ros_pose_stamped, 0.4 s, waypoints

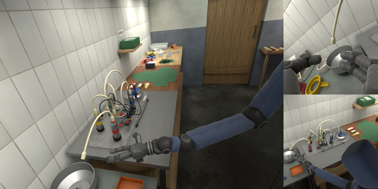R 1026 -243 123, 99 -7 -10, -12 -78 -61, 45, tips 0 -34 159, 15 33 160, -15 33 160. Base. Camera 883 288 701, -8 -88 -47, -98 15 -12
pose: {position: {x: 1.0263, y: -0.2432, z: 0.1232}, orientation: {x: -0.692, y: 0.266, z: -0.642, w: 0.195}}
gripper: {position: 0.0446}
thumb: {thumb_x: 0.0000, thumb_y: -0.0342, thumb_z: 0.1585}
index: {index_x: 0.0152, index_y: 0.0325, index_z: 0.1601}
middle: {middle_x: -0.0152, middle_y: 0.0331, middle_z: 0.1601}
base: {forward: 0.0000, left: 0.0000, turn_left: 0.000}

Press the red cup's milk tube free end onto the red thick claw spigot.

pose: {position: {x: 1.0352, y: -0.2376, z: 0.1191}, orientation: {x: -0.691, y: 0.283, z: -0.635, w: 0.199}}
thumb: {thumb_x: 0.0000, thumb_y: -0.0341, thumb_z: 0.1585}
index: {index_x: 0.0152, index_y: 0.0327, index_z: 0.1600}
middle: {middle_x: -0.0152, middle_y: 0.0334, middle_z: 0.1600}
